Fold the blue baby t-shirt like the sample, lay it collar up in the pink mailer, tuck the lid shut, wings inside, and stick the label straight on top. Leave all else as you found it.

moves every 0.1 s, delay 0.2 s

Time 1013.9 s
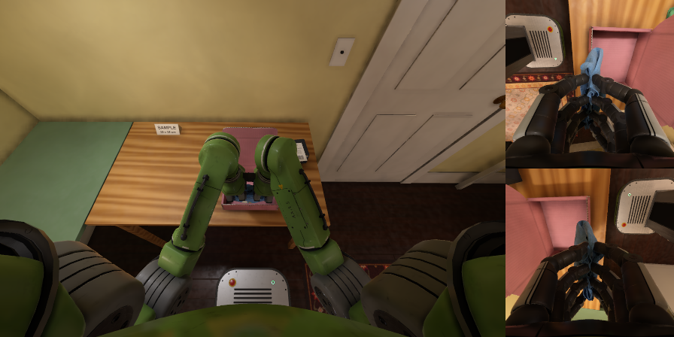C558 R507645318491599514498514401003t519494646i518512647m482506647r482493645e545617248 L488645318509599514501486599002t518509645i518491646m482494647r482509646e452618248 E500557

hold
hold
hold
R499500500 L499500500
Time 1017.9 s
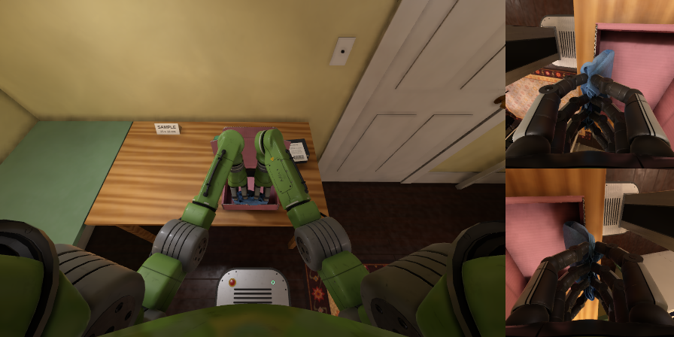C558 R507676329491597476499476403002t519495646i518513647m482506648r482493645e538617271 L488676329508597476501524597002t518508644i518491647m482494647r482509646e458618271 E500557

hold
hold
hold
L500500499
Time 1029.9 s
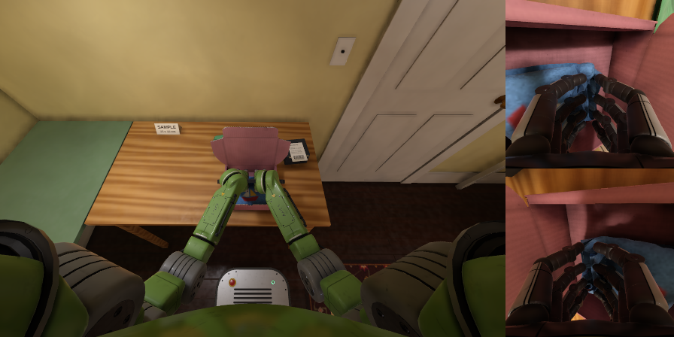C558 R508700360492585551499552414013t518485647i518514646m482514646r482486646e542637256 L488700360509585552501448585012t518515646i518486646m482486646r482514646e454639256 E500557

R500499506505500500500 L500499506505500500500
R500499506505500500500 L500499506505500500500
R500500506505500500500 L500500506505500500500
R500500506505500500500 L500500506505500500500
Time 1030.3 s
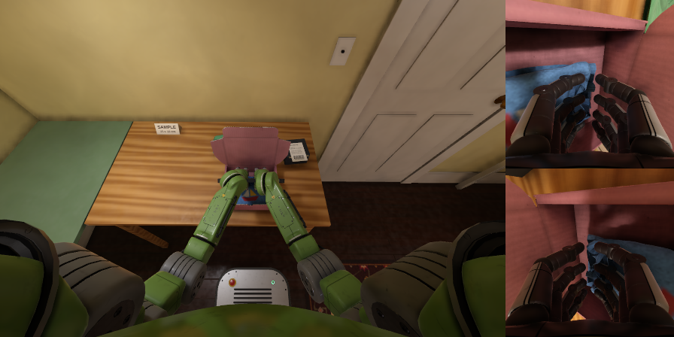C558 R508700363492581558499558418014t518485647i518515646m482515646r482485647e542638256 L488700363509581557501442582014t518515646i518485646m482485646r482515646e454640256 E500557

R500500506505500500500 L500500506505500500500
R500500505505500500500 L500500506505500500500
R500501506505500500500 L500501506505500500500
R500501506505500500500 L500501505505500500500
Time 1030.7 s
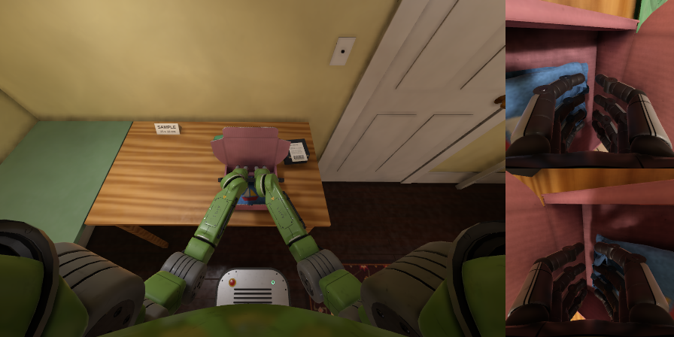C558 R508700366492577564499564423014t518485647i518515646m482515646r482485647e542639256 L488700367509577564501436577014t518515646i518485646m482485646r482515646e454640256 E500557

L500500503
L500500500
L500500499501500500500
hold
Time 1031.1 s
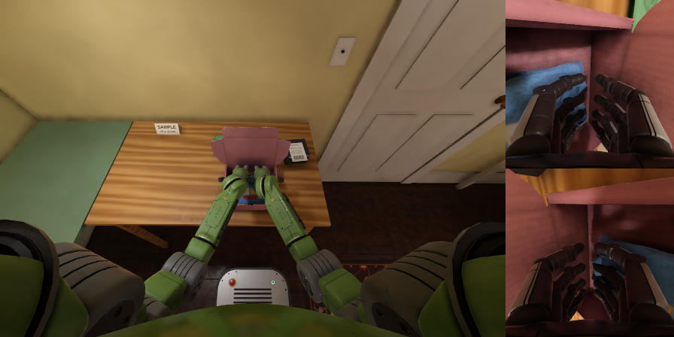C558 R508700368492575566499566425014t518485647i518515646m482515646r482485647e542639256 L489700368509574566501433575014t518515646i518485646m482485646r482515646e454641256 E500557

hold
R500493500t500497500i500503501m500503501r500497500 L500493499t500503500i500497500m500497500r500504500
R500485499t500495500i500505501m500505501r500495500 L500485499t500505500i500495500m500495500r500505500
R500477497499500500500 L500477497498500500500
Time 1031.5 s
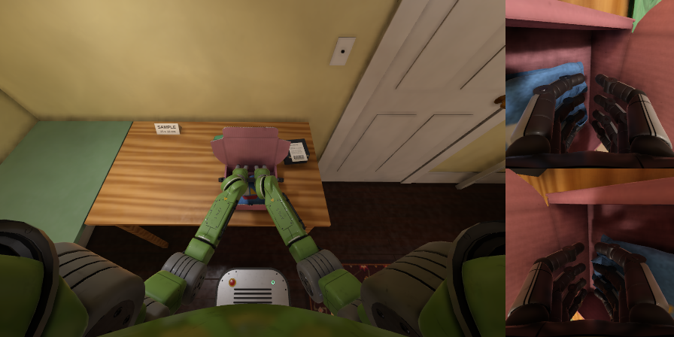C558 R508698368492574566499567425016t518484647i518516646m482516646r482484647e542639256 L489699368509574567501433574017t518517646i518484646m482484646r482516646e454641255 E500557

R501473493497499500500i500503500m500503500 L500471494496500499500
R502469492495499501500 L497470492495501499500
R505471491493499502500 L495471491493501499500
R509472490492498502500 L490472490492502498500
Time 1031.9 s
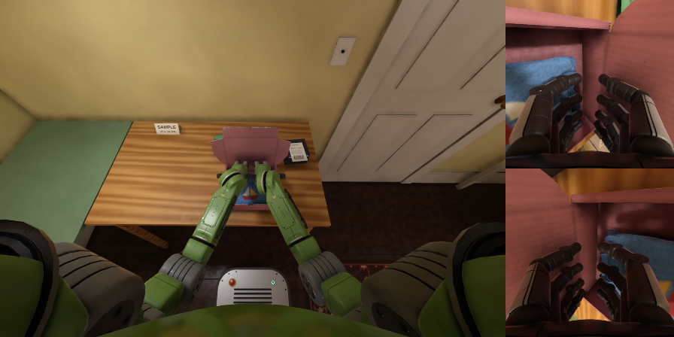C558 R508687365491578562499563422023t518480647i518520647m482520647r482480647e543637255 L488687365511578562501437578024t518520646i518480646m482480646r482520647e453639255 E500557

R513473490491498502500e503488502 L485473490491502497500e499497501
R515475490491498503500e501492503 L482474490491502497500e498494505
R517476491491498503500 L481475491491502497500
R518477491490499503500 L480477491490502497500
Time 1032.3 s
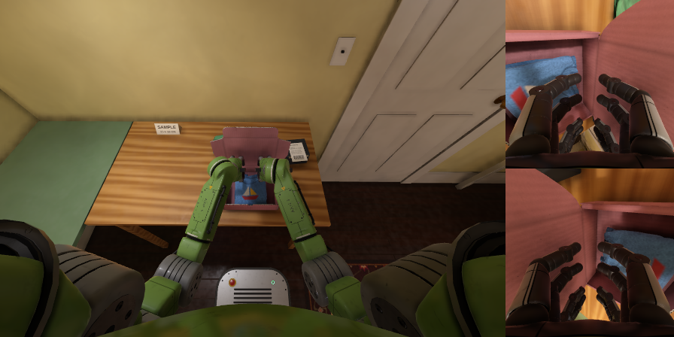C558 R514676361486584552499552415024t518480647i518520647m482520647r482480647e544634254 L481676361516584552501448585024t518520646i518480646m482480646r482520647e452637255 E500557

R518478492490499503500 L479478492490501498500
R520478493491499502500 L478478493491501498500
R522479493490499502500 L478479493491501497500
R523480493490499503500 L476480493490501497500
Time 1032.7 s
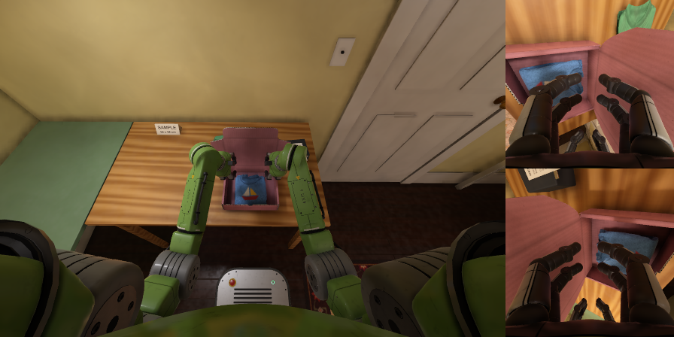C558 R521668358482589542499542409024t518480647i518520647m482520647r482480647e545631258 L474668358519589541501458591024t518520646i518480646m482480646r482520647e451633259 E500557

R524481493490499503500 L474481494490501498500
R526482494490499502500 L473482495490501498500
R526483495491499502500 L473483495491501497500
R522487496493499502500 L477486496492501498500
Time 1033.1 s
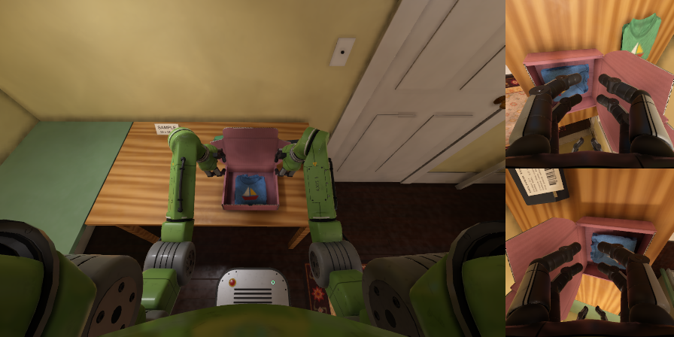C558 R533659354477593527499527404024t518480647i518520647m482520647r482480647e547626263 L462659355524593527501472596024t518520646i518480646m482480646r482520647e449628265 E500557

R516491497494499502500 L483490497494501499500
R509495498 L491495498
hold
R501499498 L500499498
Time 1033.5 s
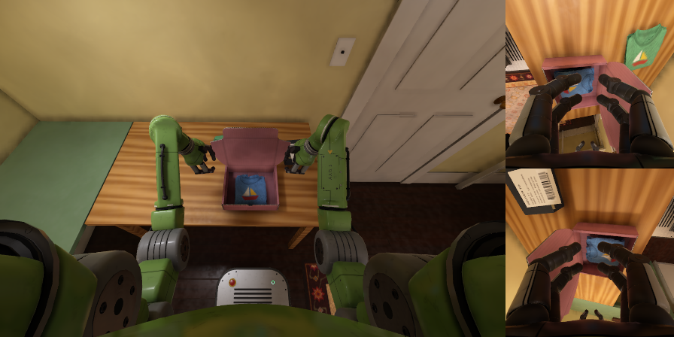C558 R538656353474594521499521402024t518480647i518520647m482520647r482480647e549622267 L456656354526594520501479598024t518520646i518480646m482480646r482520647e446623269 E500557

hold
R499500499t500503500i500497500m500497500r500503500 L501500499t500497500i500502500m500502500r500497500
R494503500502500499500t500505500i500495500m500495500r500505500 L507503499502500501500t500495500i500504500m500504500r500495500
R488506500505499498500t500505500m500495500 L514506500505501502500i500504500m500504500
